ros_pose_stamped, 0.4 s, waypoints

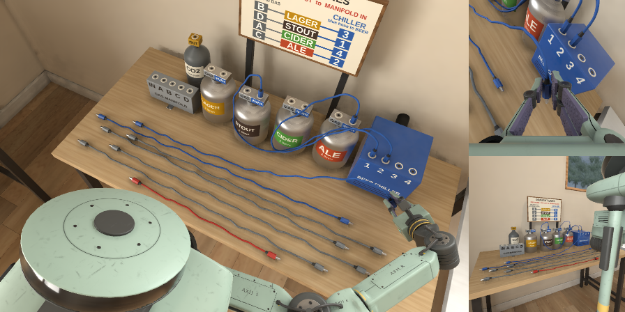R 693 -474 945, 67 43 -61, 73 -54 42, 15. Base. Camera 65 -249 1950, 47 23 -85, 46 -89 1
pose: {position: {x: 0.6926, y: -0.4743, z: 0.9448}, orientation: {x: -0.758, y: -0.479, z: -0.443, w: 0.001}}
gripper: {position: 0.0154}
base: {forward: 0.0000, left: 0.0000, turn_left: 0.000}

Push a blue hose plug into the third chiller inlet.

pose: {position: {x: 0.7369, y: -0.4670, z: 0.9926}, orientation: {x: -0.754, y: -0.235, z: -0.614, w: 0.020}}
gripper: {position: 0.0003}
